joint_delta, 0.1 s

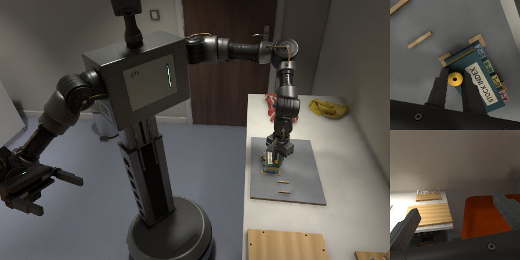R joints -10 50 60 131 -63 11 -113, 433 -450 1304, 87 49 -7, 49 -83 27, 110. L joints 90 43 -125 97 -55 -4 -131, 494 356 922, 0 0 -100, -100 7 0, 21. Torso joints 873. Base. Camera 974 -444 1778, -64 48 -60, 64 77 -7

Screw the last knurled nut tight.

R500501500501500499501500 L513494475501517507306510 B500500500
